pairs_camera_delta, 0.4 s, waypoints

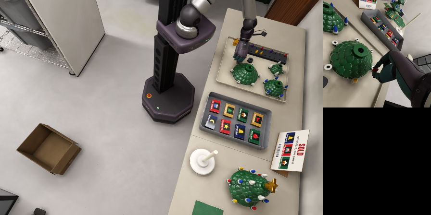R 503 -307 1285, -5 41 91, -15 90 -41, 2, tips 15 33 124, 16 57 125, 7 44 64, -10 42 56, -21 41 51. Base. Camera 1953, 5 -41 -91

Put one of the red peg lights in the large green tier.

position x=-22 y=+35 z=+5 rotation rx=-0.4 ry=-0.1 rz=+0.1 grip=-2 thumb thumb_x=+3 thumb_y=+14 thumb_z=-4 index index_x=+2 index_y=-14 index_z=-5 middle middle_x=+0 middle_y=+0 middle_z=+0 ring ring_x=+0 ring_y=+0 ring_z=+0 little little_x=+0 little_y=+0 little_z=+0 | base forward=+0 left=+1 turn_left=+0.0
